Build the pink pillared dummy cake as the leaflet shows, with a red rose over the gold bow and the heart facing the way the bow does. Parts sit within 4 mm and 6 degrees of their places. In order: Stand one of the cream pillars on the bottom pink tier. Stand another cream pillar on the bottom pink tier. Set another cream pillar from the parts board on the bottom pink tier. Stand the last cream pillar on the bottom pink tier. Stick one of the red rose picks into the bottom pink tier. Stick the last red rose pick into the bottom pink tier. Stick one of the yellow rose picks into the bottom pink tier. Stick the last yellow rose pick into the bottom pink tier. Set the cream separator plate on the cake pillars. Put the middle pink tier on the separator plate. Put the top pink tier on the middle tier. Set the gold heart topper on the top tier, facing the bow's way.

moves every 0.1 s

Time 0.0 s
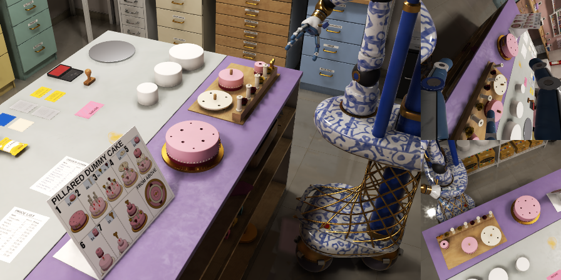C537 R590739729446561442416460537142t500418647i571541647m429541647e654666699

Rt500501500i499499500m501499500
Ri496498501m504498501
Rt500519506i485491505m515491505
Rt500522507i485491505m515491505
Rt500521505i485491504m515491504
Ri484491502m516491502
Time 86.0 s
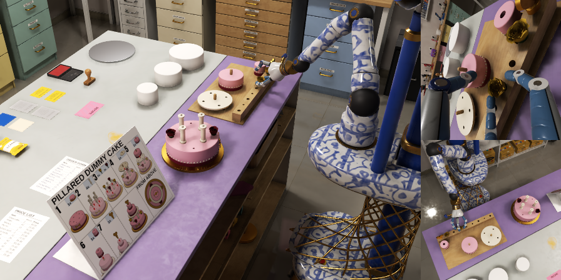C537 R556790757440557556542582461058t500463647i532518647m468518647e641691703

R499503500
hold
hold
Ri494496500m506496500
Ri494497500m505497500
Ri494497500m505497500
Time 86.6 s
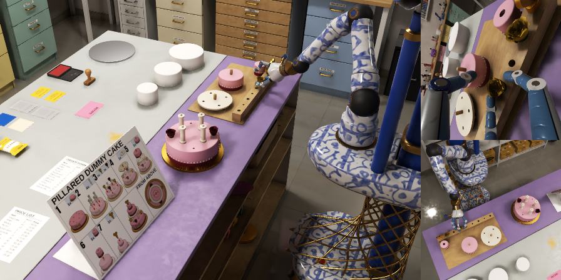C537 R555791757440557556542582461052t500463647i528516647m472516647e640692703

Ri494497500m506497500
Ri494496500m506497500
Ri494497500m506497500
Ri493496499m506496499
Ri491496498m507496498
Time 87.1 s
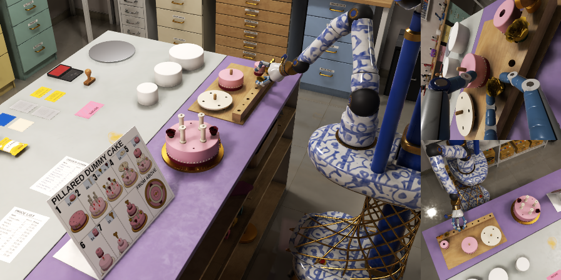C537 R555791757440557556542582461045t500463647i524512648m476513648e640692703

Ri490497496m509496497
Ri489498496m511498496
Ri488500496m512500496
Ri487501496m513501496
R500498500
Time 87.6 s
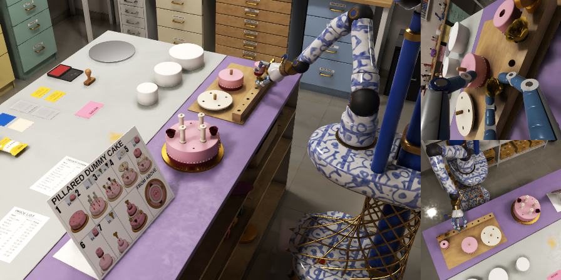C537 R555791757440557556542582461043t500463647i522511647m476512647e640692703

R500490500
R500479500
R499468499
R498462497500498500500
R491463488500493500500
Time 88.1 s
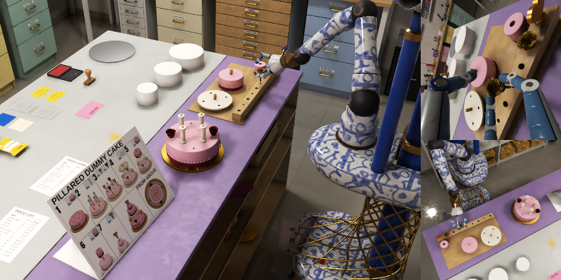C537 R555778756439557555542582461044t500463647i522512647m476513647e642684694

R482470478500488500500
R476480472500484500500
R474489469500482500500
R473494468500481501500
R471497467500481501500
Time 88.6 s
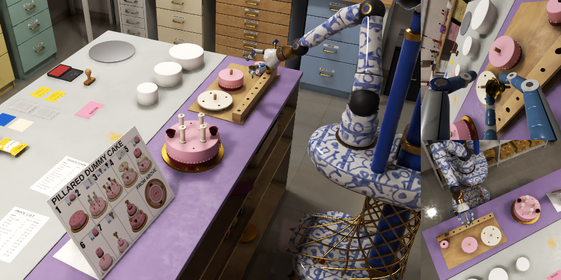C537 R542769741427558536552582475044t500463647i522512647m476513647e647682692

R471498467500480501500
R471499466500480501500
R472499466500480501500
R471498466500480500500
R471499466500481500500
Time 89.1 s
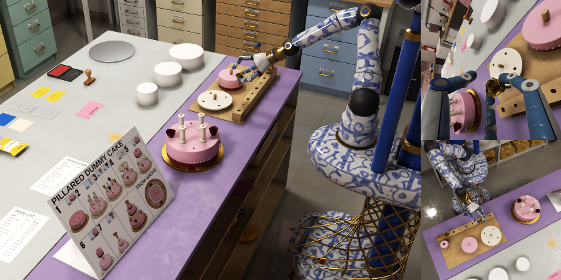C537 R527768722419558508557582495044t500463647i522512647m476513647e646691702

R471499467499481500500
R471499467499481500500e486527523
R471499467499481500500e482528522
R471499466500481501500
R471498466500481501500
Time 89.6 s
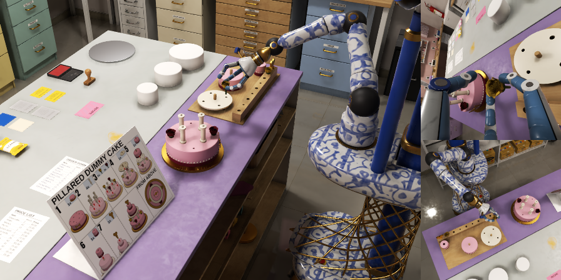C537 R511767703421558479556582515044t500463647i522512647m476513647e637703712

R471498466500481500500
R471499466500481500500
R470499466499481500500
R471499466499481500500e459528503
R471499466500481500500e456527498
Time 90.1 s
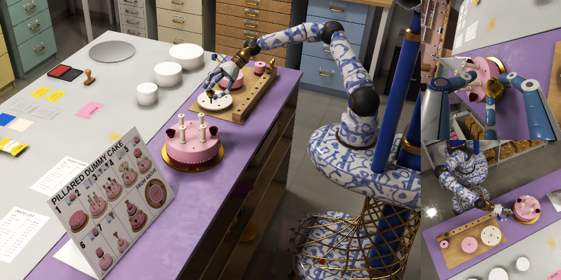C537 R495766683434558452547582534044t500463647i522512647m476513647e617716716

R471499466500481500500e453524491
R470499465500482500500e451522485
R471500466500483501500
R473503469500484501500
R476505472500485500500
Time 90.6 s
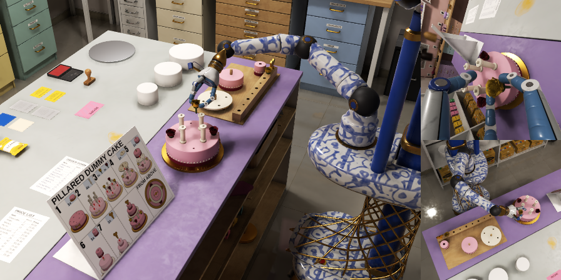C537 R480766665454557433533582547044t500463647i522512647m476513647e591729708

R483509480500489500500
R490511488500494500500
R496507496
hold
hold
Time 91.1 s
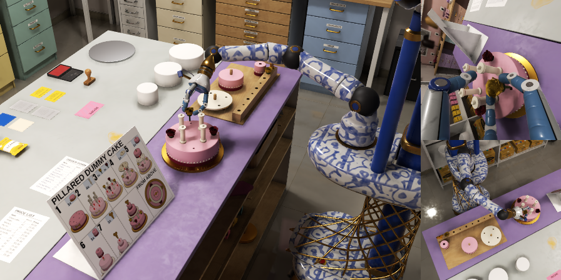C537 R475769659462558428527582551044t500463647i522512647m476513647e580734700

hold
hold
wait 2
R502503499
R503505498
R503506499
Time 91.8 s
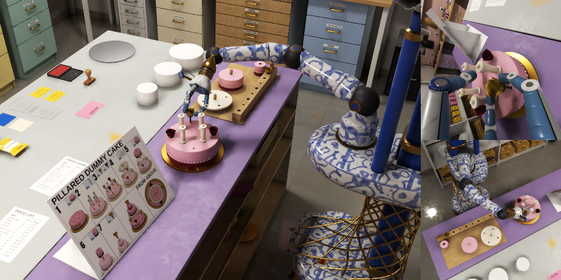C537 R476771659461558428527582551044t500463647i522512647m476513647e581734701

R501506500
R500505500
R500505500
hold
hold
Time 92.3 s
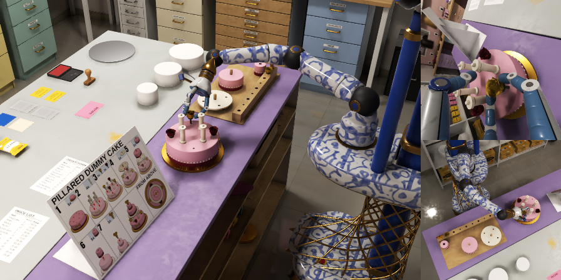C537 R476773659461557428527582551044t500463647i522512647m476513647e582735702

hold
R500506500
R500513500
R501515501
R501513501e499509502
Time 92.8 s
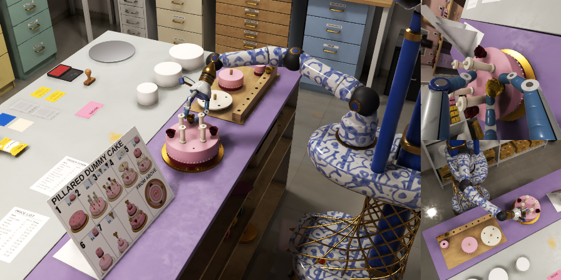C537 R476778659461557428527582551044t500463647i522513647m476513647e582737702

R500508500e499508501
R500503500
hold
hold
Ri505503500m494503500
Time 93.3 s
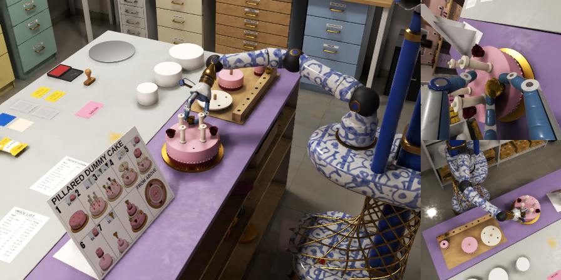C537 R476780659461557428527582551044t500463647i522513647m476513647e582739703

Ri504503499m495503499
Ri504502499
Ri505503500m494504500
Ri506503500m497503500
Rm498502500
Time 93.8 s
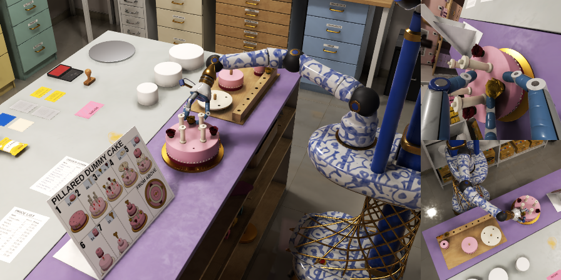C537 R476780659461557428527582551055t500463647i529517647m469518647e582739703

hold
hold
hold
R501491501i501501500m499501500
R502481504
R508474510500503500500
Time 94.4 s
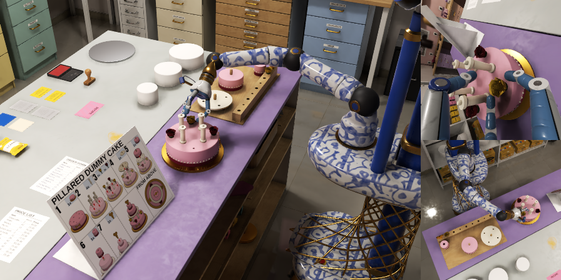C537 R477776660461557428527582551058t500463647i531518647m468518647e582737703

R513474517500508500500
R520481525500512500500
R524491529500515501500e546482527
R526498530500517501500e549484525
R527500530500518500500
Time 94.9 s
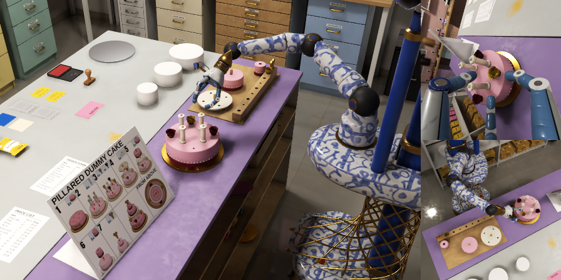C537 R487768673445557439538582543058t500463647i532519647m468519647e602726714

R527502530500518500500
R527502530500518501500
R526503530500518500500
R526503530500518500500
R526502530500518500500
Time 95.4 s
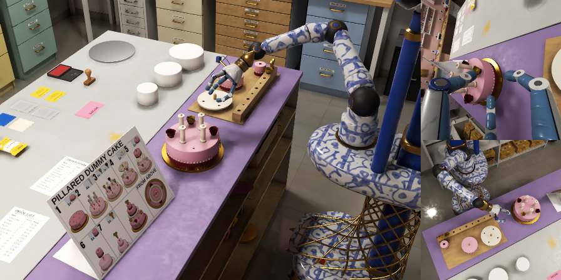C537 R501770690427557462550582528058t500463647i532519647m468519647e625713717

R526502530500518500500
R526502529500518500500
R526503530500518501500
R525503530500518501500
R525503530500518500500
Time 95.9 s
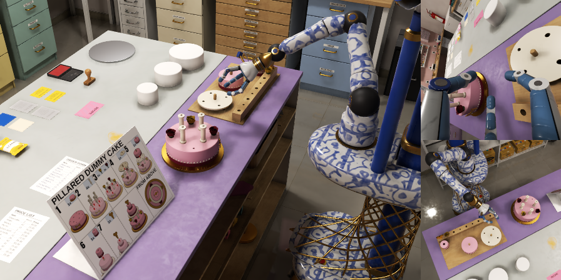C537 R515772707418556489555583509058t500463647i532519647m468519647e639701711

R525502529500518500500
R526503529500518500500
R525503529501518500500
R524503530501518500500e500478479
R524503530500519500500e496479479
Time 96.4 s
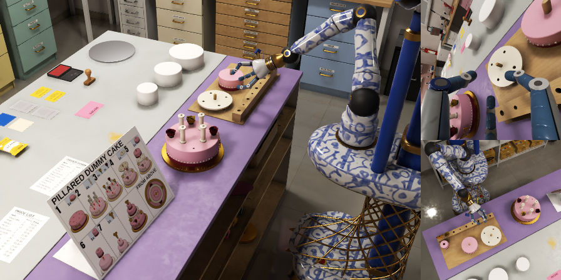C537 R529774724418555517555583490058t500463647i532519647m468519647e644690702

R525503529500519500500
R525503529500518500500
R524503529500518500500
R524504530500519499500
R524503530500519499500
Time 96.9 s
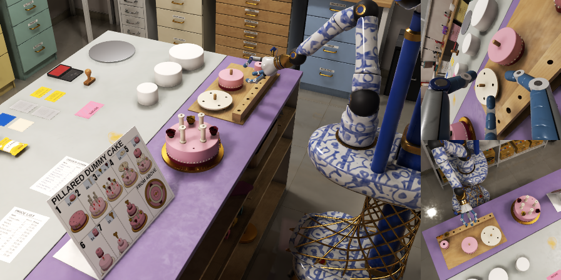C537 R542775740429555543547583472058t500463647i532519647m468519647e641684694

R524503529500519500500
R524503529500519500500
R523503530501519500500
R523504530501518500500
R523504530500518499500e484499497
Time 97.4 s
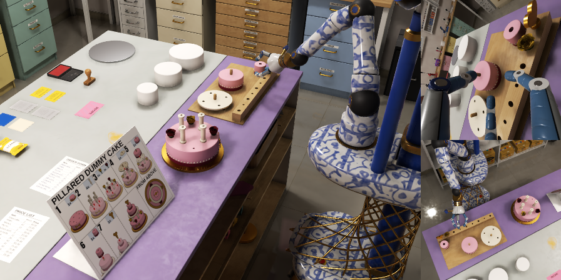C537 R556777757447554565534584458058t500463647i532519647m468519647e637682692

R523504529500519499500
R521503527500518500500
R519503524500516500500
R514502519500512500500
R508502512500508500500
